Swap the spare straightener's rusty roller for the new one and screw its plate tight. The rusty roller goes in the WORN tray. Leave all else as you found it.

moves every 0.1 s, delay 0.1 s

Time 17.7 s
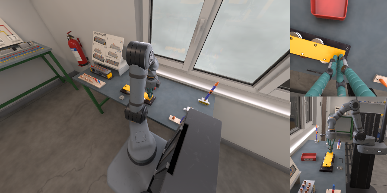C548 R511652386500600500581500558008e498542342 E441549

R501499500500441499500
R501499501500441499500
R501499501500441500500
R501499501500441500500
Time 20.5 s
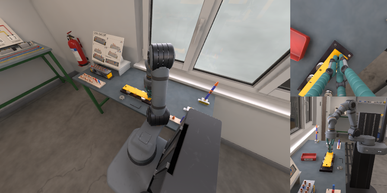C548 R511652386500600500579500438008e517542340 E441549

hold
hold
R500500499500514500500
R500500499500537500500
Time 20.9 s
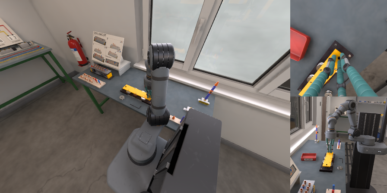C548 R511652386500600500579500438018e517543340 E441549

R500500500500553501500
R500500500500558501500
R500500500500558500500
R500500500500558500500
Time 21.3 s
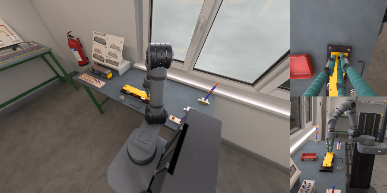C548 R511652386500600500522500402018e515542340 E441549

R500500500500558500500e496500500
R500500500500558501500
R501500500500558501500
R500500500500558501500
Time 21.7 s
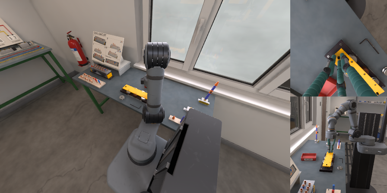C548 R511652386500600500440500420018e513542340 E441549

R499500500500558500500
R500500500500559500500
R500500500500559500500
R500500500500558501500
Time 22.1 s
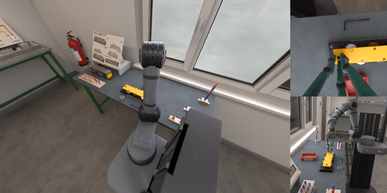C548 R511652386500600500400500495018e509541340 E441549

R500500500500558500500
R500500499500558500500
R500500500500558500500
R501500500500558500500
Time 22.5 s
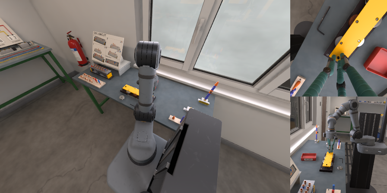C548 R511652386500600500432500573018e505541341 E441549

R501500500500558500500e494500500
R500500500500558500500
R500500500500558500500
R500500500500558500500
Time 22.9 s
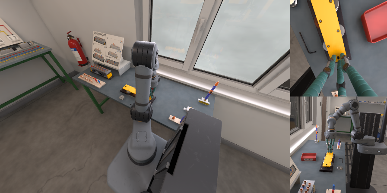C548 R511652386500600500512500599018e502541341 E441549

R500500500500558500500
R500500500501558500500
R500500500500546500481
R500499500500522499500
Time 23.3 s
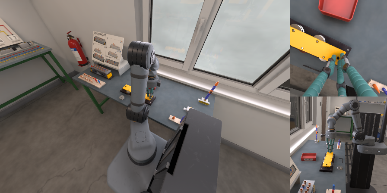C548 R511652386499600500584500555018e498542341 E441549

R500500500500505499500
hold
hold
hold
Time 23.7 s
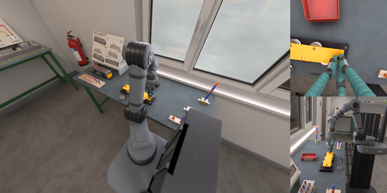C548 R511652386500600500593500537010e497542341 E441549

hold
hold
hold
hold
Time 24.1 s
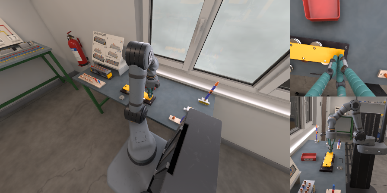C548 R511652386500600500593500537007e497542341 E441549

R501500500500487500500
R501500500500464500500
R501500500500448499500
R501500500500442499500e511498499
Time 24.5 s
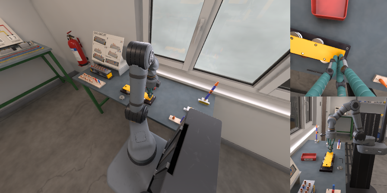C548 R511652386500600500581500558007e498542341 E441549

R501500500500441499500
R501500500500441500500
R501500500499441500500
R501500500499441499500
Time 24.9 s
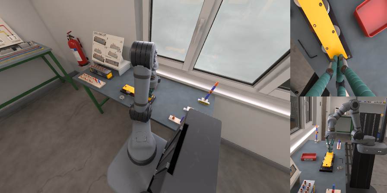C548 R511652386500600500508500600007e502541341 E441549

R501500500500441499500
R501500500500441500500
R501500501500441500500
R501500501500441499500
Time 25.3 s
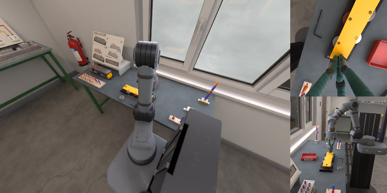C548 R511652386500600500429500570007e505541340 E441549

R501500501500441499500
R501500501500441499500
R501500501500441500500
R501500501500441500500
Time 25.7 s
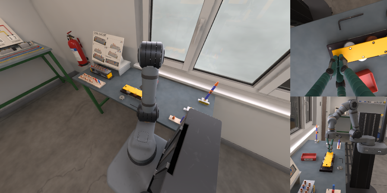C548 R511652386500600500400500491007e508541340 E441549

R500500501500442499500
R500500501500441499500
R500500501500441499500
R500500501500442500500
